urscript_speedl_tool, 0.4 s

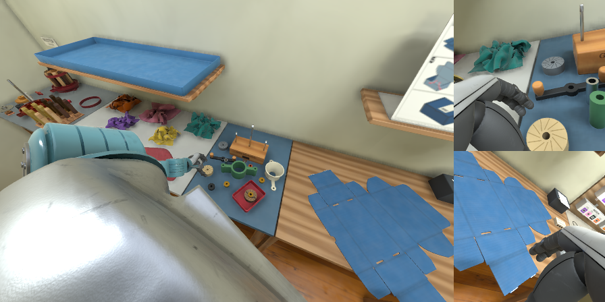R 531 544 -125, 0 100 0, 73 0 68, 96, tips 15 -12 123, 21 106 124, 4 106 125. L -116 653 438, 41 91 5, 12 0 -99, 76, tips 15 -1 125, 24 -92 126, 6 -92 125. Base. Head 47 50. Camera 699, 0 77 64, 100 0 0

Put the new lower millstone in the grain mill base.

speedl(in_tool([0.000, 0.000, 0.000, 0.00, 0.00, 0.00]), a=5) # right
rq_move(0) # right
set_thumb([0.000, 0.000, 0.000]) # right
set_index([0.000, 0.000, 0.000]) # right
set_middle([0.000, 0.000, 0.000]) # right
speedl(in_tool([0.002, 0.000, 0.060, 0.00, 0.01, -0.01]), a=5) # left
rq_move(84) # left
set_thumb([0.000, -0.015, 0.000]) # left
set_index([0.000, 0.015, 0.000]) # left
set_middle([0.000, 0.019, 0.000]) # left
set_base([0.000, 0.000, 0.000])
set_head([0.00, 0.00])
